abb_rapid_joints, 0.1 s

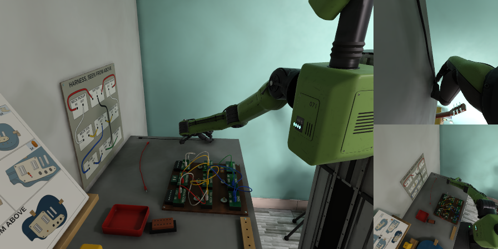R joints 6 52 48 -105 60, 151 -676 805, -77 17 -61, -30 -95 11, 0, tips 17 35 106, 19 55 108, 7 44 67, -10 40 60. Torso joints 693. Base. Camera 546 500 1412, -19 -91 -38, -98 21 -2
MoveAbsJ [6.2,52.4,47.9,-105.0,59.9], vmax, fine, tool0;
g_MoveTo 0.0;
Set_thumb [16.7,35.4,105.5];
Set_index [18.6,55.4,107.9];
Set_middle [6.8,43.6,67.4];
Set_ring [-9.8,40.3,59.8];
Set_torso [692.9];
Set_base [0.0,0.0,0.0];

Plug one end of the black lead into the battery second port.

MoveAbsJ [5.7,53.4,49.8,-107.6,58.2], vmax, fine, tool0;
Set_thumb [17.7,37.4,105.0];
Set_index [19.6,51.9,106.4];
Set_middle [6.8,43.6,64.8];
Set_ring [-9.8,40.8,58.1];
